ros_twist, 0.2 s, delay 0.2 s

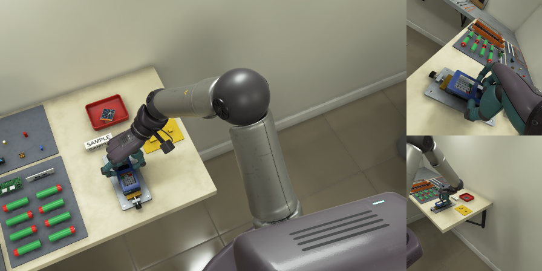R 483 162 32, -12 14 -98, 19 97 12, 27, tips 16 19 107, 16 77 108, 7 45 62, -10 42 56, -22 42 51. Base. Camera -17 304 1089, 39 -31 -87, -58 -81 3

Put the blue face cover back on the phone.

twist: {linear: {x: 0.001, y: -0.009, z: -0.026}, angular: {x: 0.08, y: 0.04, z: 0.00}}
gripper: {position: 0.012}
thumb: {thumb_x: 0.000, thumb_y: 0.000, thumb_z: 0.000}
index: {index_x: 0.000, index_y: 0.000, index_z: 0.000}
middle: {middle_x: 0.000, middle_y: 0.000, middle_z: 0.000}
ring: {ring_x: 0.000, ring_y: 0.000, ring_z: 0.000}
little: {little_x: 0.000, little_y: 0.000, little_z: 0.000}
cmd_vel: {linear: {x: 0.000, y: 0.000}, angular: {z: 0.00}}
